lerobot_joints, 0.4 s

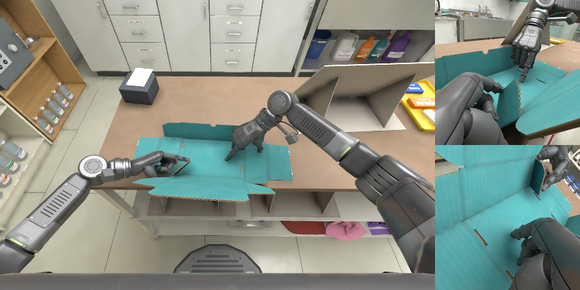R joints 48 27 -57 77 86 -78 -73, 442 -89 852, 0 -1 -100, -29 96 -1, 73, tips 17 -12 122, 16 108 123, 6 44 74, -10 40 66, -21 39 60. L joints 3 42 -23 99 107 -49 -29, 350 131 873, -25 -73 -64, -82 51 -26, 73, tips 15 12 123, 15 -108 123, 6 -44 74, -10 -40 66, -21 -39 60. Torso joints 372. Base. Head 0 55. Camera 63 1 1453, 57 0 -82, 0 -100 0
{"right_j1.pos": 47.6, "right_j2.pos": 27.3, "right_j3.pos": -56.6, "right_j4.pos": 76.5, "right_j5.pos": 86.4, "right_j6.pos": -77.6, "right_j7.pos": -72.6, "right_grip.pos": 76, "right_thumb_x.pos": 16.8, "right_thumb_y.pos": -12.0, "right_thumb_z.pos": 122.1, "right_index_x.pos": 16.0, "right_index_y.pos": 107.5, "right_index_z.pos": 123.0, "right_middle_x.pos": 6.1, "right_middle_y.pos": 43.8, "right_middle_z.pos": 74.1, "right_ring_x.pos": -9.8, "right_ring_y.pos": 40.1, "right_ring_z.pos": 66.4, "right_little_x.pos": -21.1, "right_little_y.pos": 38.7, "right_little_z.pos": 59.6, "left_j1.pos": 2.9, "left_j2.pos": 42.2, "left_j3.pos": -23.1, "left_j4.pos": 98.9, "left_j5.pos": 107.4, "left_j6.pos": -49.4, "left_j7.pos": -29.0, "left_grip.pos": 76, "left_thumb_x.pos": 15.1, "left_thumb_y.pos": 11.8, "left_thumb_z.pos": 123.1, "left_index_x.pos": 15.5, "left_index_y.pos": -107.9, "left_index_z.pos": 122.8, "left_middle_x.pos": 6.2, "left_middle_y.pos": -43.5, "left_middle_z.pos": 74.1, "left_ring_x.pos": -9.8, "left_ring_y.pos": -39.9, "left_ring_z.pos": 66.0, "left_little_x.pos": -21.2, "left_little_y.pos": -39.1, "left_little_z.pos": 59.6, "t1.pos": 371.9, "forward.pos": 0.0, "left.pos": 0.0, "turn_left.pos": 0.0, "pan.pos": 0.0, "tilt.pos": 55.0}

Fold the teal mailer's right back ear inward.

{"right_j1.pos": 47.0, "right_j2.pos": 27.2, "right_j3.pos": -56.6, "right_j4.pos": 75.5, "right_j5.pos": 86.7, "right_j6.pos": -77.2, "right_j7.pos": -73.7, "right_grip.pos": 60, "right_thumb_x.pos": 14.4, "right_thumb_y.pos": -7.8, "right_thumb_z.pos": 123.0, "right_index_x.pos": 15.0, "right_index_y.pos": 108.5, "right_index_z.pos": 122.0, "right_middle_x.pos": 6.1, "right_middle_y.pos": 43.8, "right_middle_z.pos": 74.0, "right_ring_x.pos": -9.7, "right_ring_y.pos": 40.6, "right_ring_z.pos": 65.7, "right_little_x.pos": -20.8, "right_little_y.pos": 38.7, "right_little_z.pos": 59.6, "left_j1.pos": 3.0, "left_j2.pos": 42.1, "left_j3.pos": -24.0, "left_j4.pos": 99.5, "left_j5.pos": 106.6, "left_j6.pos": -49.5, "left_j7.pos": -29.1, "left_grip.pos": 75, "left_thumb_x.pos": 15.1, "left_thumb_y.pos": 11.6, "left_thumb_z.pos": 123.1, "left_index_x.pos": 15.4, "left_index_y.pos": -106.0, "left_index_z.pos": 122.9, "left_middle_x.pos": 6.2, "left_middle_y.pos": -43.5, "left_middle_z.pos": 74.0, "left_ring_x.pos": -9.9, "left_ring_y.pos": -39.9, "left_ring_z.pos": 66.1, "left_little_x.pos": -21.1, "left_little_y.pos": -39.2, "left_little_z.pos": 59.7, "t1.pos": 371.5, "forward.pos": 0.0, "left.pos": 0.0, "turn_left.pos": 0.0, "pan.pos": 0.0, "tilt.pos": 55.0}
